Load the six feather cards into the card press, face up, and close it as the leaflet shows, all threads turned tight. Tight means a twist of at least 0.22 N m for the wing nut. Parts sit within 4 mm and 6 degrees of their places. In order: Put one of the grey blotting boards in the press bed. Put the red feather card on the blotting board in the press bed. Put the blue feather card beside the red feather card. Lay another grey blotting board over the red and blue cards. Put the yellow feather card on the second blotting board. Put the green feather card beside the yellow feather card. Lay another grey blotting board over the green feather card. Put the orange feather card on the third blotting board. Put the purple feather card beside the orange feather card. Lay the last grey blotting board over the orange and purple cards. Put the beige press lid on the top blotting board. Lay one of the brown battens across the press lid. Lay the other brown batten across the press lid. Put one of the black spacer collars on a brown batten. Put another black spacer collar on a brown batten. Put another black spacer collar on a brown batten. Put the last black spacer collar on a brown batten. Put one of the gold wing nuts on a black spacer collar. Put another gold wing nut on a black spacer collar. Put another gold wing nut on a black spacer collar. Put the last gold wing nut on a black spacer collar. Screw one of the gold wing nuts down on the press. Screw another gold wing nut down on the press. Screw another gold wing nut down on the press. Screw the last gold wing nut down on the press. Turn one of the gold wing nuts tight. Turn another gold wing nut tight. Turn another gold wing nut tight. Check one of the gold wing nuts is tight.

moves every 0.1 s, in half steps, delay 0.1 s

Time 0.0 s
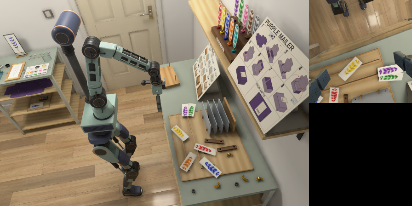C547 R474785510501600500493500600138e397672510

hold
B504498502
B515495506
B530490511
B543486516
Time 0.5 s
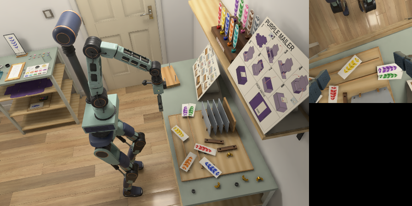C547 R478785510501600500492500600138e400672509

B551483519
B552482520
B550483519
B542486516
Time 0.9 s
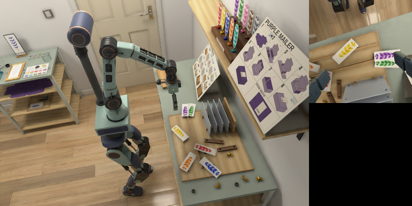C547 R500785510501600500486500599138e421672506

B530490511
B515495505
hold
hold
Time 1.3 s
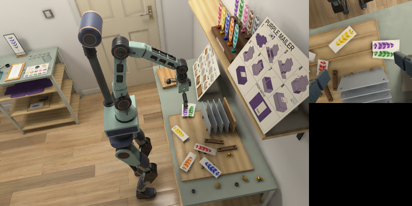C547 R512785511500600500484500599138e435672504

hold
hold
hold
hold
R525514493500470500471
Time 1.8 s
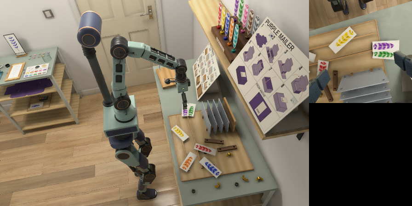C547 R511785511501600500484500599138e434672504

R554528487500440500460
R575538482500422500460
R582542479500410500460
R584542477500404500460
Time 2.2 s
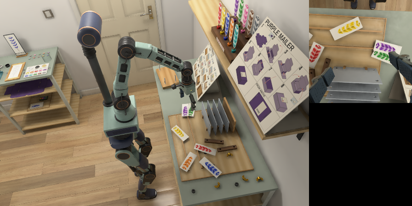C547 R521790509500600500448500585116e446675506

R588544477500402498460
R588544477500404498460
R580542478500410498460
R567534483500424498465
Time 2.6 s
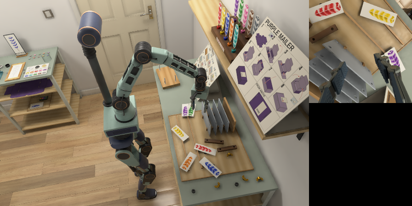C547 R540800504499600500404499529058e465684504

R550524489500444498500
R525512493501470496500
R508504499
R500498500
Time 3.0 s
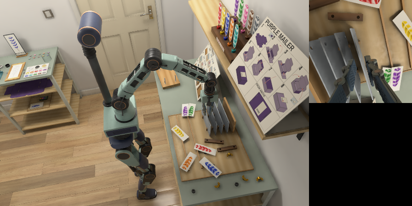C547 R551806501500600500401500486024e475691500

R500498502500500500500
R500500500
hold
hold
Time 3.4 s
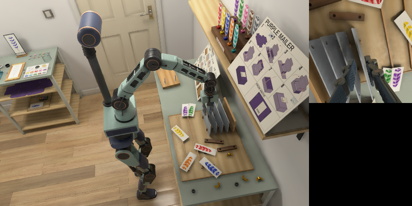C547 R551806501500600500401500486023e475691500

hold
R498530500
R498558500
R500568500498500500500
R502556500
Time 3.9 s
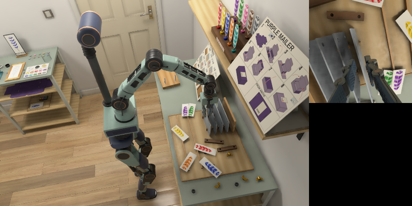C547 R550812501500600500401500486024e477693499

R500532500
hold
hold
R500500500500500500476
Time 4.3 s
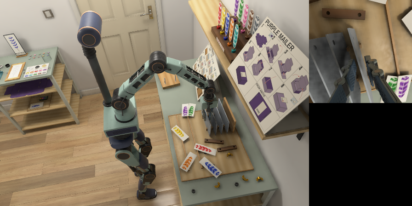C547 R551820501500600499401500486024e481696500

hold
R500500500
hold
hold
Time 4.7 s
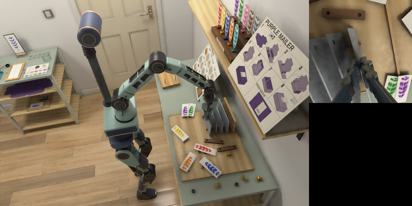C547 R551820501500600499401500486003e481696500

hold
hold
hold
R498462500
R488426498
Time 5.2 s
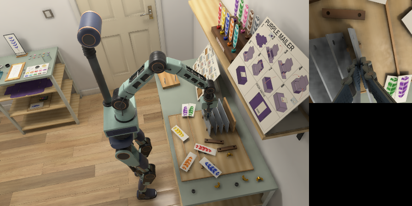C547 R551819501500600499401500486003e481696500

R450422499500494500500
R411442504500482500500
R406452536500460500500
R424458573500442502500
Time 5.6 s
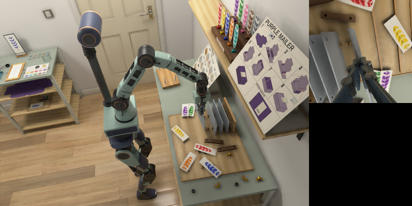C547 R538804501502600499403502476003e467685499

R436470600499432504500
R443482611499430504500
R447490610502432502500
R449496612502432500500
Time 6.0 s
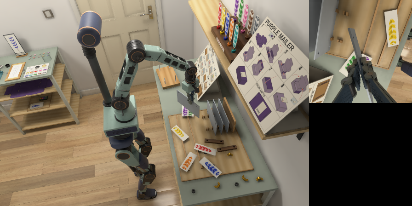C547 R524798523501600499427500432003e455678503

R449498612501432490500
R448500614503432480500
R449498610502434468500
R451498606500434458500
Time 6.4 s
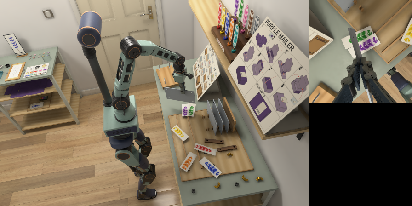C547 R513798548512599501470505405003e448676507

R454498605496438455500
R456500599493444459500
R459500591491448462500
R460500587487450460500
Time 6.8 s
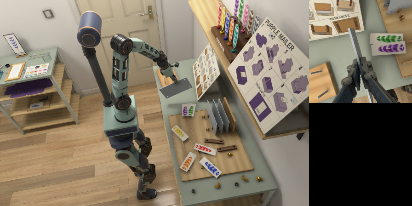C547 R502798571541591509517502402003e436673513

R460498587484454457500
R458498599476452452500
R457496609471450448500e503532595
R452496619467450443500e499546615
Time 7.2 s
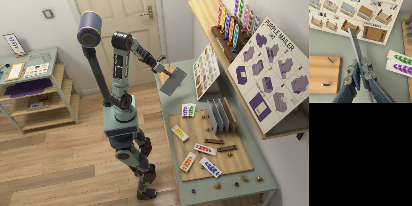C547 R493797591565575515548476415003e435675525

R448498618464454441500e491560626
R448506616458458440500
R449514610456464440500
R452528605453470441500
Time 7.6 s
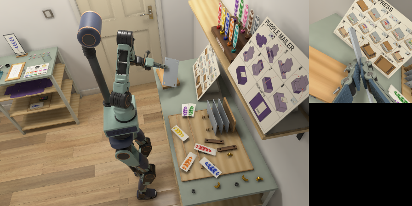C547 R482798617586546522550432447003e433689552

R454544599452476439500
R459564591448482439500
R466576574451488443500
R479576548461492456500
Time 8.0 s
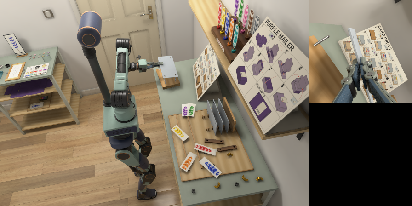C547 R471809638596513524517403485003e420718579

R493562521477494475500
R501534504489498490500
R504510499
R502502498500500500500
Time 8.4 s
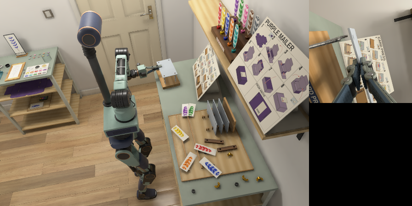C547 R469820643597500526499400501003e412741587

hold
hold
R500506502
R499514504
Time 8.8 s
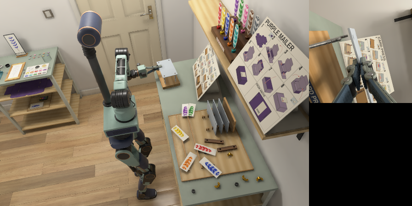C547 R469820643597499526499400500003e412742587

R497518504502500500500
R498516502
R500510502
R500506502
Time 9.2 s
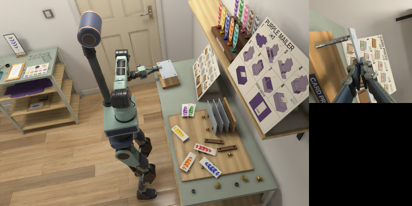C547 R469824643597499526499400499003e412745588

R500504500
R500504498
R500506500
R500508500
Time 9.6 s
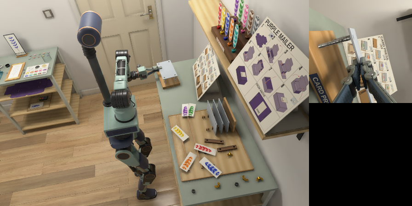C547 R469825643597499526500400499003e412746588

R500508500
R500508500
R500506500
hold
